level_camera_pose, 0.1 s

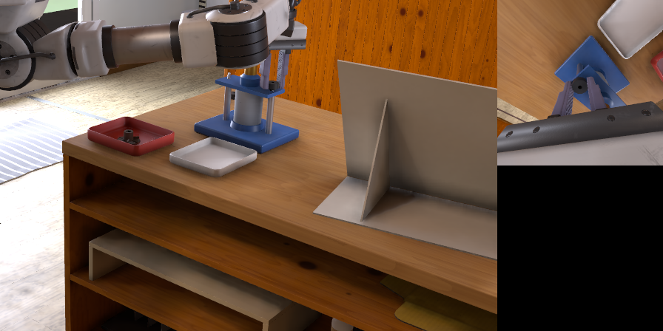R 83 475 1629, -1 100 0, -92 0 -38, 25. Base. Camera 608, 3 38 93, 100 -7 0
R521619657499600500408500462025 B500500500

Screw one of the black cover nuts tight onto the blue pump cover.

R521619657500600500401500513015
